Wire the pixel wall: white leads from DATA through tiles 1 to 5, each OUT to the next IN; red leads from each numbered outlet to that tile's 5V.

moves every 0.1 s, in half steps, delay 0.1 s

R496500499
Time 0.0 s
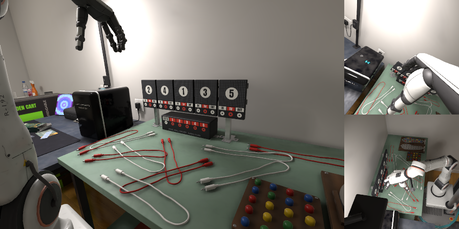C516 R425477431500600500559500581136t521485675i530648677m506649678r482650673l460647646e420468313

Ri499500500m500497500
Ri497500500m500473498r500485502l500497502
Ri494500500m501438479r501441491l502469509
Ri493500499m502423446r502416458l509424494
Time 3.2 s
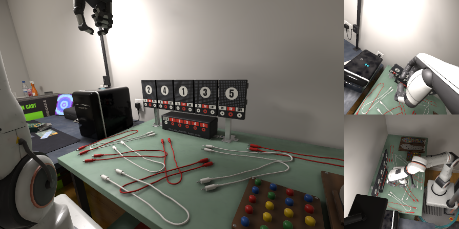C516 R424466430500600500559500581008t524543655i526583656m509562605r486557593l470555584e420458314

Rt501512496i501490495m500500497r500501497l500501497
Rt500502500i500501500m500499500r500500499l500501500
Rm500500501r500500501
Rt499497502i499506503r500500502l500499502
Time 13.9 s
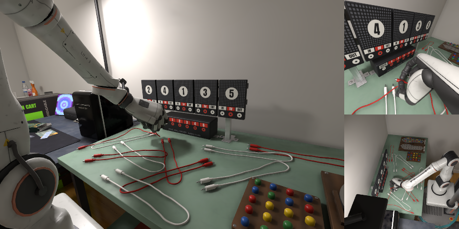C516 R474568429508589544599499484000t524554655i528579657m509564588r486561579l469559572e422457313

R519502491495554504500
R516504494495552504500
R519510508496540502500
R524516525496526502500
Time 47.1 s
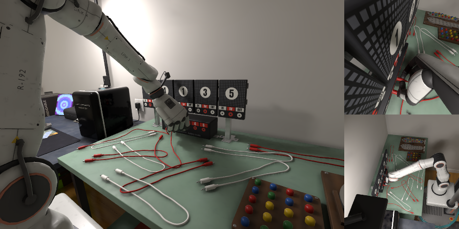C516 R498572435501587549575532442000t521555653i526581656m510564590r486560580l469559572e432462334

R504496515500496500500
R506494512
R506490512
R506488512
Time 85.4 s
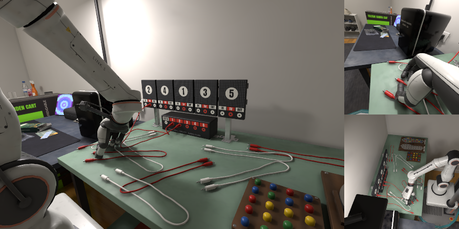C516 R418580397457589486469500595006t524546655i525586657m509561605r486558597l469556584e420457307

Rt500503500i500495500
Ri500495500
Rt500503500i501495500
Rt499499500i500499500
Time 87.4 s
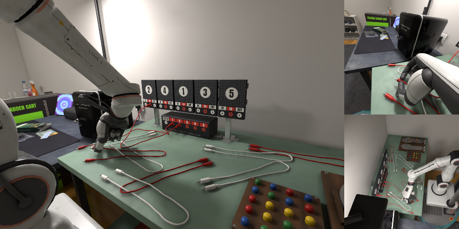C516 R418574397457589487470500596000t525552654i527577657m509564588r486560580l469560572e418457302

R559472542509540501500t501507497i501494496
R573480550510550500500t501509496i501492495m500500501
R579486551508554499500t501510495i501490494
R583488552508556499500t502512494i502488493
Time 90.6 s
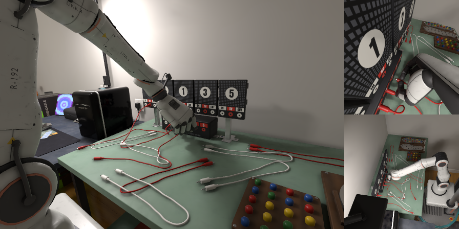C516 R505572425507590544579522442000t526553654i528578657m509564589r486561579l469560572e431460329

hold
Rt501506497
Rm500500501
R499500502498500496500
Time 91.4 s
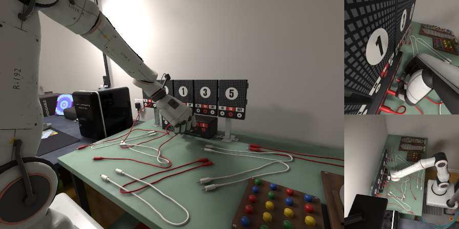C516 R506572426510590542579518441000t525552655i526577657m509564589r486561579l469560572e431461331

R500496503
R499496502
R498496503
R499496502
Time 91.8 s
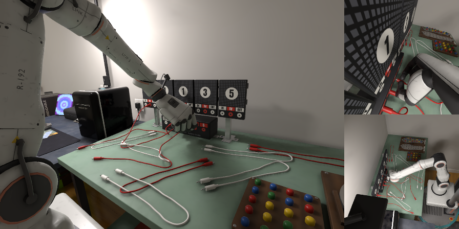C516 R507571427513591539579514441000t525552655i526577657m509564589r486561579l469560572e431461333

R500498503t501508496
R500498503t502509495i502492495
Rt502511494i502490494
R498498503t502513493i502488493
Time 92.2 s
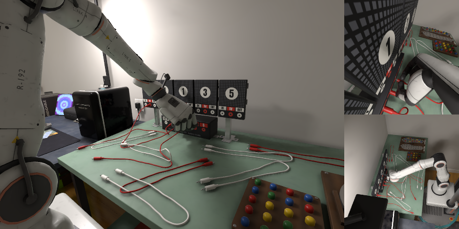C516 R507571427513591539579514441000t525552655i526578657m509564589r486561579l469560572e431461333

Rt503514493i503487493
Rt503516492i503485491
hold
R499498502
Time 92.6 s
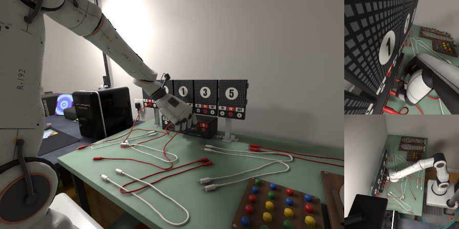C516 R507571427513591539579514441000t525553654i527578657m509564589r486561579l469560572e431461333

hold
hold
hold
hold
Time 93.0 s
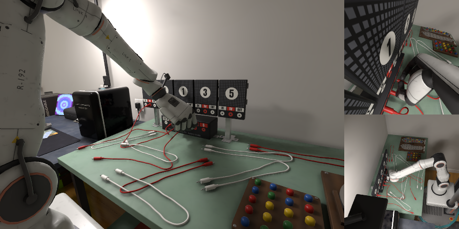C516 R507571427513591539579514441000t525552654i526578657m509564589r486561579l469560572e431461333

R500500503
R501500506
hold
hold
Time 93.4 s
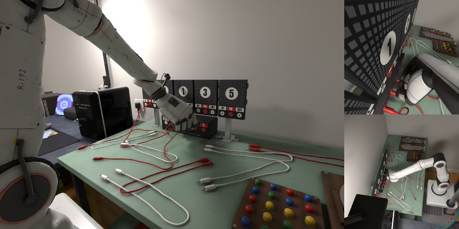C516 R507571428513591539579514441000t525553654i526578657m509564589r486561579l469560572e432461333

hold
hold
hold
R499498504
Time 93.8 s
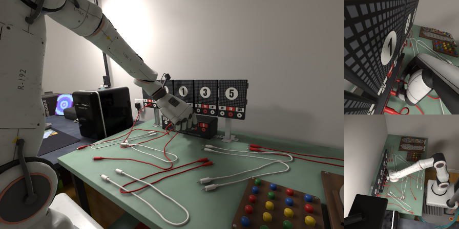C516 R507571428513591539579514441000t524553654i526578657m509564589r486561579l469560572e432461333

R501498506t504517491i503484491
R503496507i503484490
R503496510
Ri500483489
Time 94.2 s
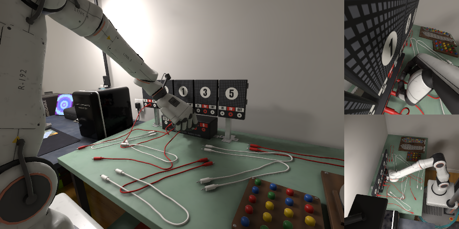C516 R507571428513591539579514441000t524553654i527578657m509564589r486561579l469560572e432462334

Rt502516491
hold
hold
Rt504514493
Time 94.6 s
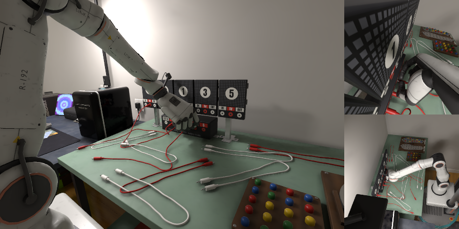C516 R508570429513591540579514440000t523554654i531579658m509564589r486561579l469560572e432462334

hold
hold
hold
hold
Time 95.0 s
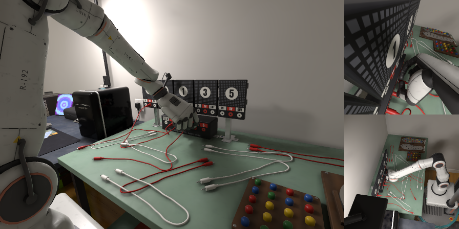C516 R508570429513591539579514441000t522554653i531579658m509564589r486561579l469560572e432462334

hold
R496500499t502510495i498485490
Rt501503499i499496498
Rt500499500i501500500
Ri503501500
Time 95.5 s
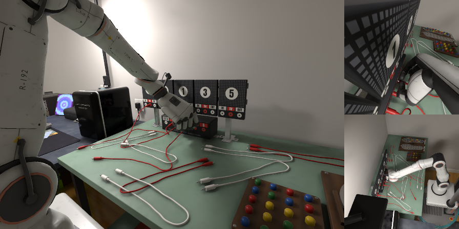C516 R508570429513591539579514441000t522553654i527579658m509564589r486561579l469560572e432462334

R497502498503500502500t500498500i501503500
R495504497505500506500t500495500i500506500m500499503r500499502l500499502
R493506495506498509500t501497500i498505499m500499508r500498506l501498505
R493506495507498510500t502498501i498502499m500499508r500498505l501496506
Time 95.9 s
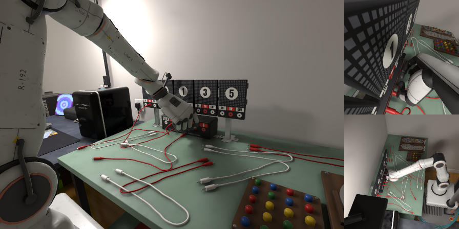C516 R508571429511590541579517441000t522552654i530582658m509564590r486561580l469559572e432461333

R493506495511500513500i497500499m500500509r500498508l501498507
R492506494511500513500m500500508r500500506
R493506495507500510500i497499499m500499507r500500505l500500504
R495504497505500506500r500500503
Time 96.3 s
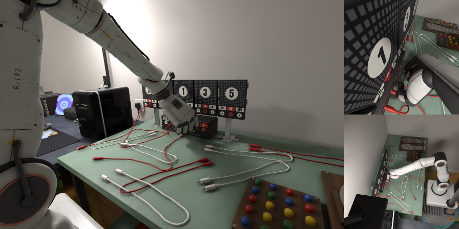C516 R506572428503588548577528443003t524549655i527584657m509563601r486558589l469556580e432461330

Rr500500503l500500502
Rr500500502l501500502
Rr500499502
hold
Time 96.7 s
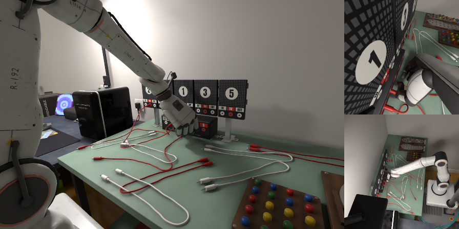C516 R506572428501587550576532444002t524549655i525584657m509561605r486558592l469556583e432460329

Rt500503500i500497500
Rt500505500i501495500
Ri501495500
Rt500504500i501495500
Rt500503500i500495500
Rt500503500i500495500
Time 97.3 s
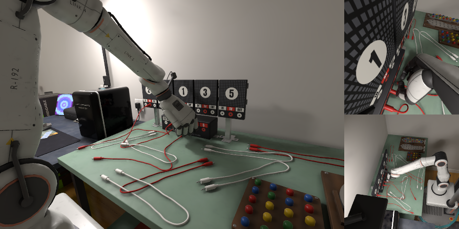C516 R506572428501587550576532444000t524554655i526579657m509561605r486557594l470556584e432460329

Rt500504500
Rt500502498i500497498
Rt501511494i502488493m500500497r500500497l500500498
Rt501508496i502491495m500500495r500500496l501501496
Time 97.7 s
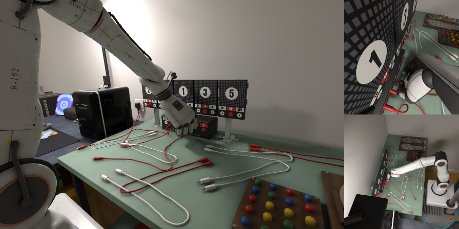C516 R506572428501587550576532444000t524557654i526575657m509561605r486557594l470556584e432460329

Rt501502499i501497499r500500496l502501496
R496500499t500501500i500499500m500500497r500500497l501500498
R493496495t500498500i500502500m499500500r500500499l501500500
R490490490t500494500i499507500m499500503r499500503l500500502
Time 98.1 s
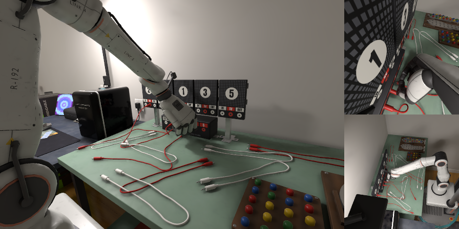C516 R506572428501587550576532444000t524557654i527575657m509562600r486557589l470556580e432460329

R482482480t500491500i499510500l500500502
R477478471i499509500m500500503l500500502
R476480468m500500503r500500503l500500502
R477486471499500502500t500499500i499502500r500500502l500499502
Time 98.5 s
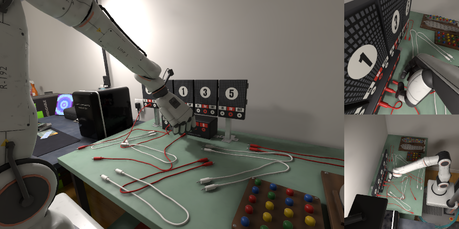C516 R503569424501587550576531444002t524549654i526584657m509562603r486557592l470556582e429459324

R484494484
R492500494
hold
hold
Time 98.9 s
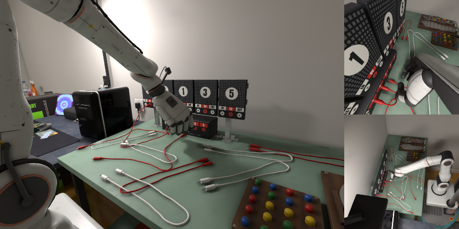C516 R500567420500587549576532444004t524548654i525586657m509561605r486557594l469556584e427458319

B499500500
B490501500
B476502500
B462503500
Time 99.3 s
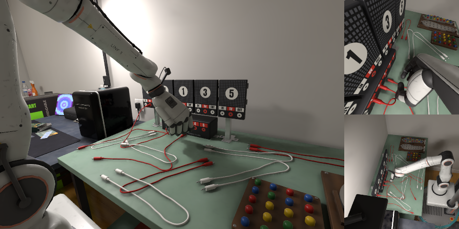C516 R498567418500587549576532444004t524548654i525586657m509561605r486557594l469556584e426458319

Rt500501500 B457503500
B463503500
B476502502
hold
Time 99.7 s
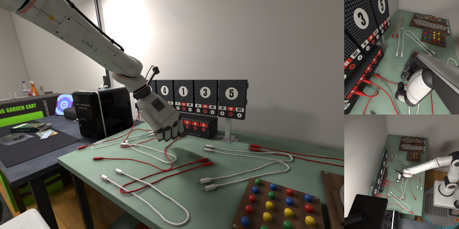C516 R487566404500587550576532444004t524549654i525586657m509561605r486557594l469556584e416458307

hold
hold
Ri501500500
hold
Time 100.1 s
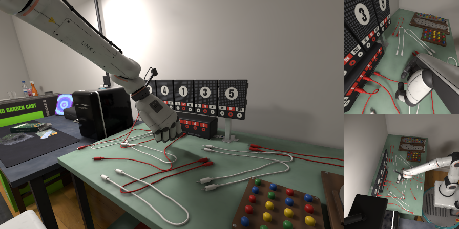C516 R487567405500587549576532444003t524549654i525586657m509561605r486557594l469556584e415458307

hold
Ri499500500
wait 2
R499506504497500493500
R501512508494498488500
R504522515490496480500
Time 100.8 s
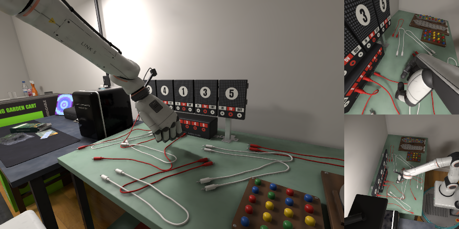C516 R487567406503588548577529444004t524549654i525586657m509561605r486557594l469556584e415458307

R507526517487496473500
R506530519485498472500
R506528519487498473500
R504530515492496480500
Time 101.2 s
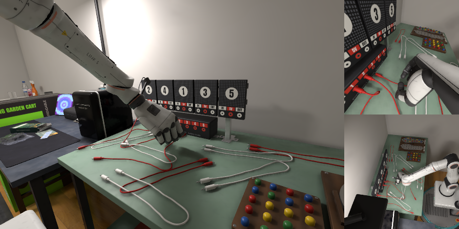C516 R490573409517590539582509444004t524549654i525586657m509561605r486557594l469556584e416460316

R503532510495498487500
R499532504497500493500
R497526500
R498518499
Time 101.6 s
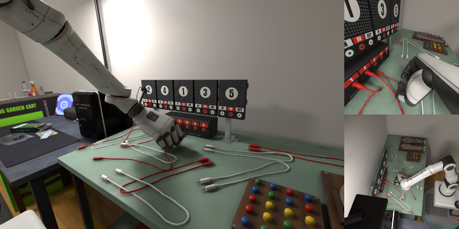C516 R491579411524590536584500445004t524549654i525586657m509561605r486557594l469556584e418463323

R498512499i500499500
hold
Ri500499500
Ri500499500
hold
Rt500502500i500497500
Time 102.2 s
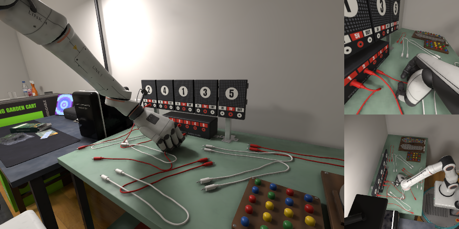C516 R491581410524590537583500445003t525549654i525585657m509561605r486557594l469556584e418463325

Rt500504500i501495500
hold
Rt499503500i500495500
Rt499503500i500495500
